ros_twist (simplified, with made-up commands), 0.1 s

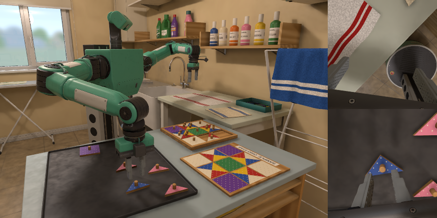R 633 -600 60, -1 0 -100, 52 86 -1, 31. L 406 411 222, 0 0 -100, 0 -100 0, 110. Base. Camera 1021 -1093 439, -48 84 -26, 87 50 -1

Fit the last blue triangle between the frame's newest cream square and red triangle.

right_twist: {linear: {x: -0.004, y: 0.003, z: -0.023}, angular: {x: 0.00, y: 0.00, z: 0.00}}
right_gripper: {position: 0.031}
left_twist: {linear: {x: 0.000, y: 0.000, z: 0.000}, angular: {x: 0.00, y: 0.00, z: 0.00}}
left_gripper: {position: 0.110}
cmd_vel: {linear: {x: 0.000, y: 0.000}, angular: {z: 0.00}}
